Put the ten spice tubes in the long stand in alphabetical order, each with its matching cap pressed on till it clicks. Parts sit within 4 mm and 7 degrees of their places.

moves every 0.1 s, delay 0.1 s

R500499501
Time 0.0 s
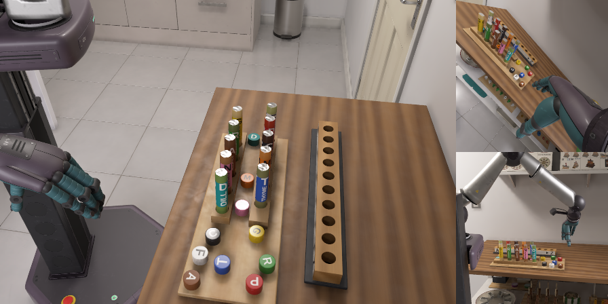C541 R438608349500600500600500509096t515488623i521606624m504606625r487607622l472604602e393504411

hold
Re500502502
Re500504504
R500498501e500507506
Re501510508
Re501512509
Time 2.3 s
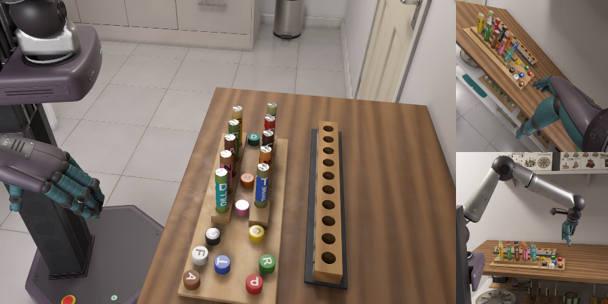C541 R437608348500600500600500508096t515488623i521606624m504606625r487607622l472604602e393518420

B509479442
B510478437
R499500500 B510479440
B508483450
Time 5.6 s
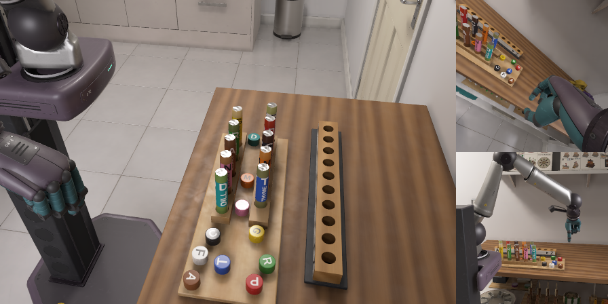C541 R443606346500600500599500483017t516524623i516570624m506543573r490540565l479539558e396508418

R557503537r500500501
R552503533
R544503528
R541505527
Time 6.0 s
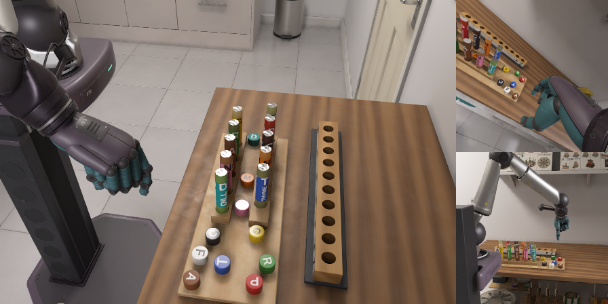C541 R462608358500600500599500483036t515512624i515582626m506544574r490540566l478539559e401506423

R544507529
R549510532
R553512535
R555513536
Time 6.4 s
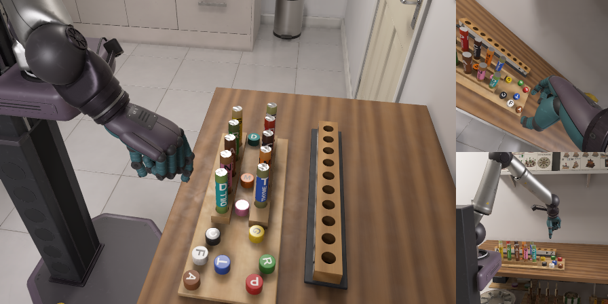C541 R477610368500600501599500483037t515511624i515582626m506544574r490540566l478539559e406506425

R556513536499499500500
R556513536
R556513536
R556514536500500499500
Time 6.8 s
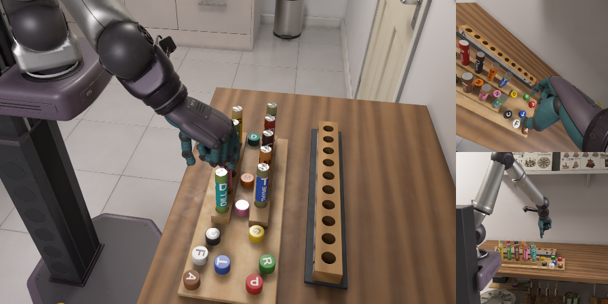C541 R496615379499600500599501484037t515511624i515582626m506544574r490540566l478539559e414507424

R555515536
R548515532
R538515526
R524511517
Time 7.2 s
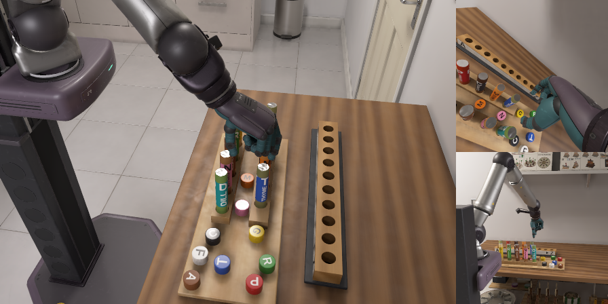C541 R514620391499600500599501484037t515511624i515582626m506544574r490540566l478539559e426510424

R512506509
hold
hold
hold
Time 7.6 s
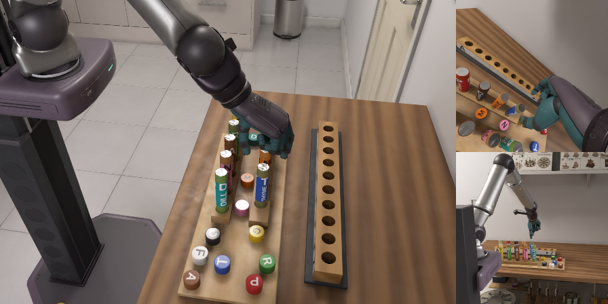C541 R519623394500600500599500484037t515511624i515582626m506544574r490540566l478539559e432512425

hold
hold
R498499500
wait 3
R498511501t500506500i500495500
R498522502
R498533502i500495500
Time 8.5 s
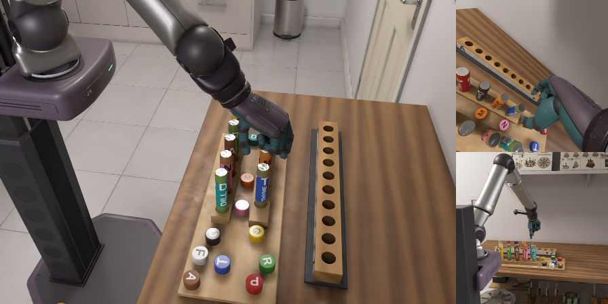C541 R518623394500600500599500484035t515512624i515582626m506544574r490540566l478539559e432512424

R499534501t500504500i500495500
R498530500t500503500i500495500
R499523500t500503500i500495500
R499513501t500504500i500495500
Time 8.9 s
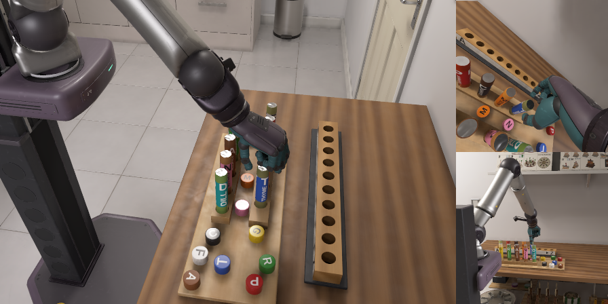C541 R518634394500600500599500484026t515518624i515575626m506544574r490540566l478539559e434518417

R499506501t500504500i500495500
Rt500504500i500494500
Rt500504500i500494500
Rt500504500i500494500
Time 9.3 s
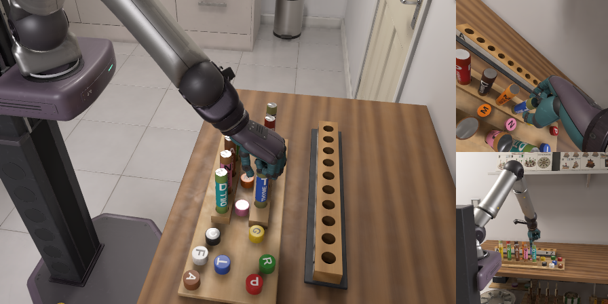C541 R518638395500600500599500484019t515523624i516569626m506544574r490540566l478539559e435520414

Rt500504500i500494500
Rt500504500i500494500
Rt499500500i500498500
Rt500505499i501495498m500500499r500500499
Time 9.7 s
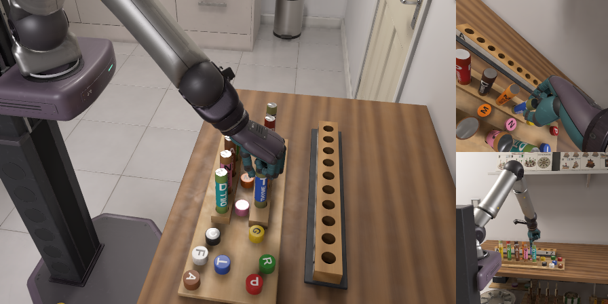C541 R518638395500600500599500484012t515526625i515563626m506544574r490540566l478539559e435520414

Rt500509498i501491497m500500497r500500497l501500498
Rt501511497i501490496
Rt501512497i501490497m500500497r500500497l501500497
R499495500m500500497r500500497
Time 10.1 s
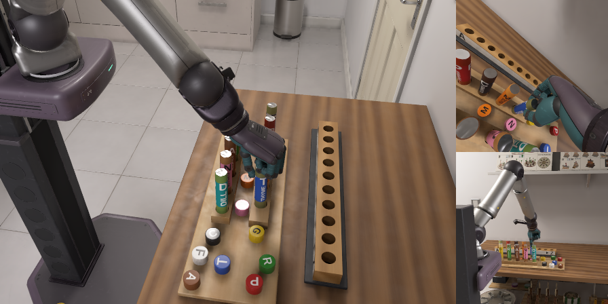C541 R518638395500600500599500484011t515527624i515562625m506544572r490540564l479539558e435520414

R499489500m500500497l500500498
R499479500m500500497r500500497l500500498
R499469501
R502464497i502489497m500500497r500501497l500501498
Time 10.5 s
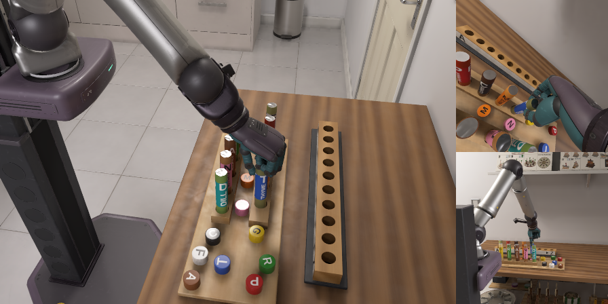C541 R518635394500600500599500484011t515527624i515562625m506544569r490540561l479540555e434518416

R506465491
R514470481m500500497r500501497l500501498
R522474470
R530479462500501500500m500500497r500501498l500501498
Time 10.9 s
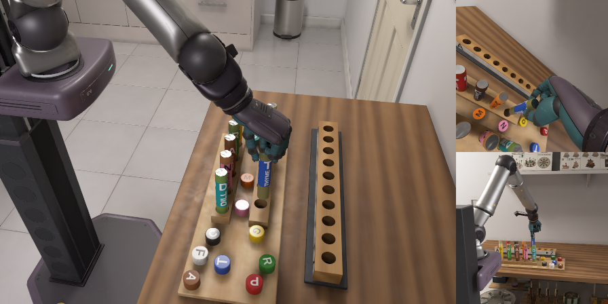C541 R520624392500600500599500484011t515527624i516562626m506544566r490541558l478541553e433514423

R534488457
R536498456500502500500
R536506456m500501499r499502499
R536512456
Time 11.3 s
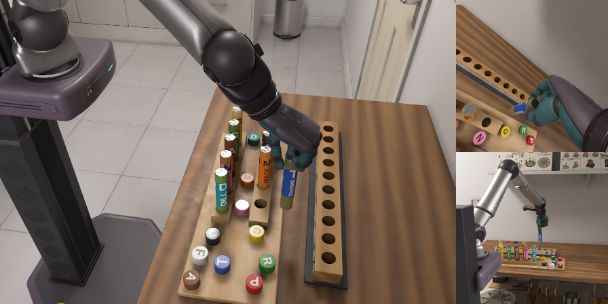C541 R531619379500600500599500483011t515527624i516562626m506544563r490542556l478542551e441520420

R535515457499501499500e534543480
R531515462e530542482
R525514471499501499500
R515510481
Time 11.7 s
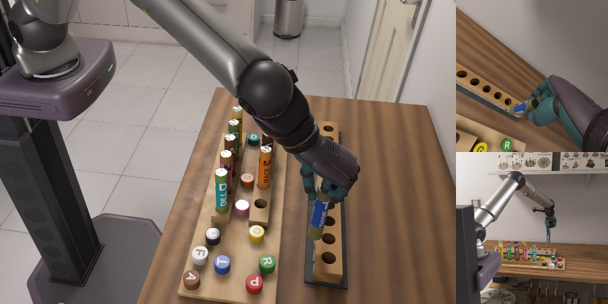C541 R543624364500600500598500482011t515527624i516562626m506545562r490543556l478542551e452533413

R507506490
hold
hold
hold
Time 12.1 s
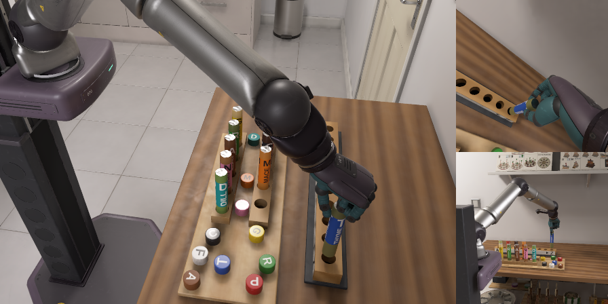C541 R548627359500600500598500481011t515527624i516562626m506545562r490543556l478542551e455540410

hold
R500505501
R501511501
R501517501
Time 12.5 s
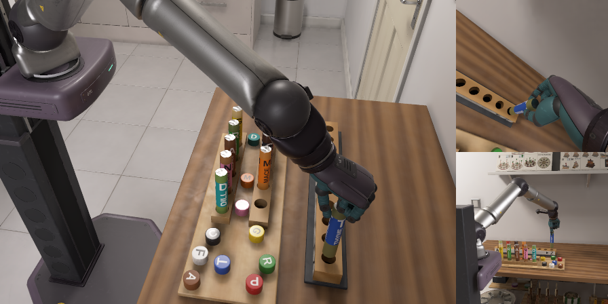C541 R548627359500600500598500481011t515527624i516562626m506545562r490543556l478542551e455540410

R500521500
R499524500
R499525500
R499519501t502511498i501490497
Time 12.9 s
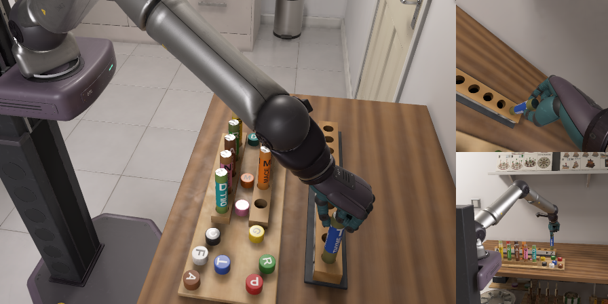C541 R548634359500600500598500481011t515527624i516562626m506545562r490543556l478542551e457543409

hold
hold
hold
hold
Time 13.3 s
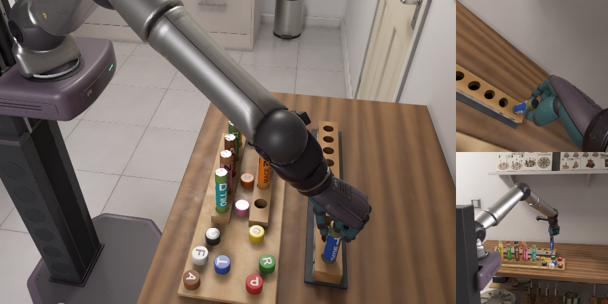C541 R548639359500600500598500481011t516527625i515562625m506545562r490543556l478542551e457546408

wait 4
R499499501t501505499i501495499
R499497501t500499500i500499500
R499496501t500498500i500502500
R499492501t500496500i500504500
R499481501t500491500i500512500m500500502r500499502l500499501
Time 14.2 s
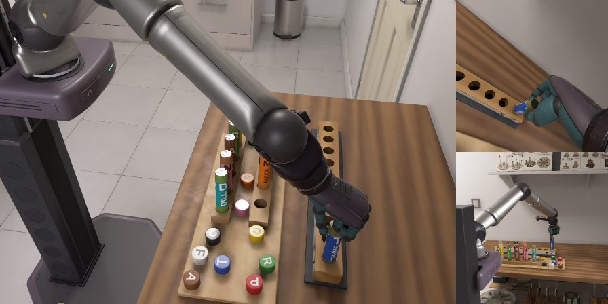C541 R548638359500600500598500481014t516525625i515563626m506545562r490543556l478542551e457545408

R498469503t500490500i500513500m500499507r501496504l501497503
R494463512t499494500m500498508r500499505l501498505
R488464523m500498508r500499503
R480469538m500500505r500501505l500500502
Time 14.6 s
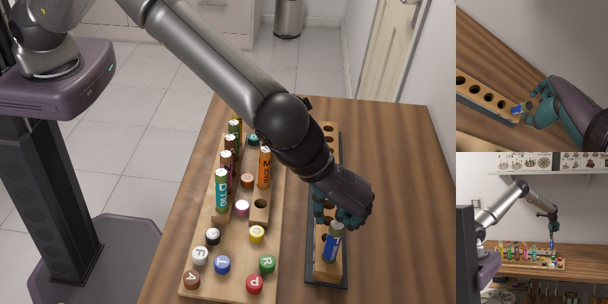C541 R548630360500600500598500481028t516516625i515576626m506544568r490540559l478539554e456541410

R474473549500499500500m500501504l500501503
R470478558
R468484560501498501500m500500501r500500502
R466494561l500500501
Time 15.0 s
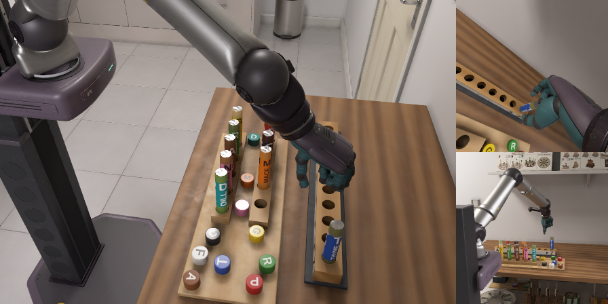C541 R541621374501600499598499482029t515516625i515577626m506544574r490541564l478540557e448526418

R465504560r500499501
R464512559500499500500r500499501
R465516557500498500500l501499501
R470518547
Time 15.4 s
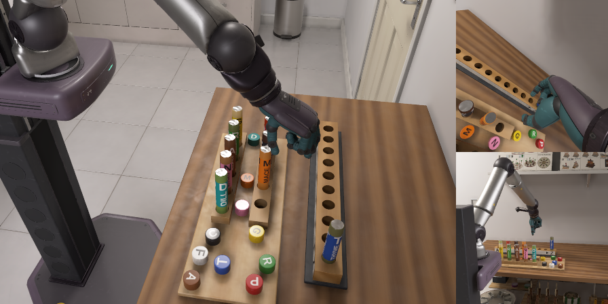C541 R529621394500600500599500483029t515516625i515577626m506544574r490541565l478540558e439515427

R477517535
R486512520
R493506509
hold
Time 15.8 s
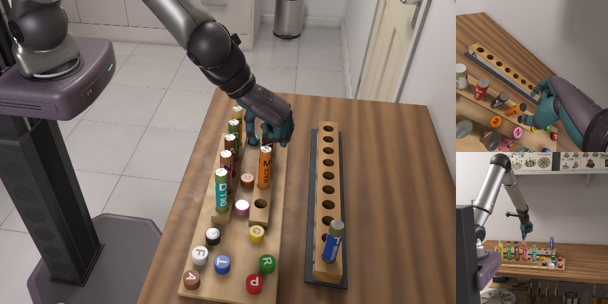C541 R521627408500600500599500484029t515516625i515577626m506544574r490540566l479539559e435512429

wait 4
R499499499
hold
hold
R499513499t500506500i499495500
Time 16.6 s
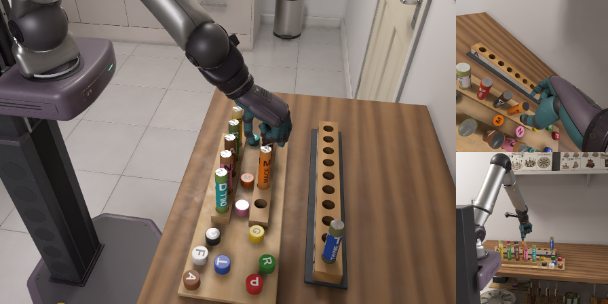C541 R520627408500600500599500484029t515516625i515577626m506544574r490540566l479539559e434512429

R499525499
R499531499t500506500i500494500
R499526500t500505500i500493500
R499516501t500505500i500493500
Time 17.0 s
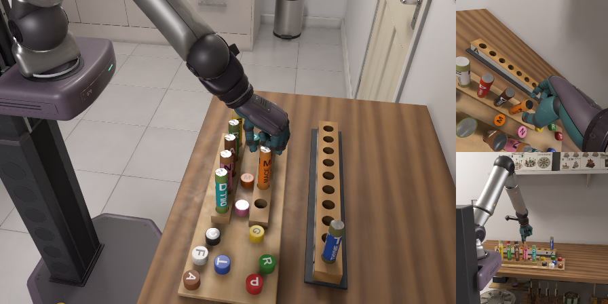C541 R520633408500600500599500484021t515522625i515573626m506543574r490540566l479539559e437515424

Rt500505500i500493500
Rt500505500i500493500
Rt500506500i501493500
Rt500502499i500496499
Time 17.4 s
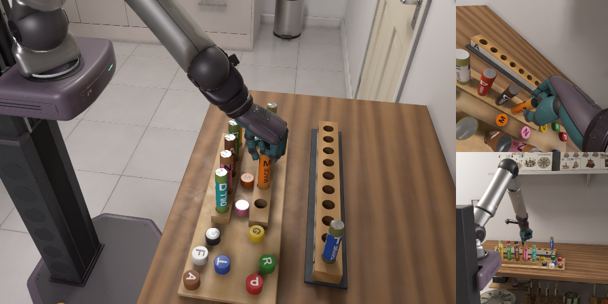C541 R520637408500600500599500484012t515527625i515565626m506543574r490540566l479539559e438517421

Rt500507498i501493498m500500499r500500499l500500499
Rt501511497i502489496m500500497r500500497l500500497
Rt501512497l501500497
Rt501513497i502489497m500500497r500500497
